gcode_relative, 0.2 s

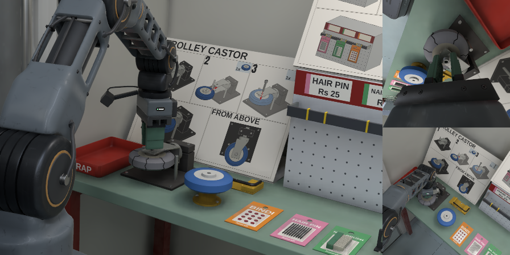R 576 155 912, 1 0 -100, 62 79 0, 20. Camera -504 -614 1342, 81 51 -28, 54 -84 6

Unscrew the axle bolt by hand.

G91 G1 X-0.2 Y0.3 Z-0.5 A0.5 B-0.1 C-23.6 S19.7
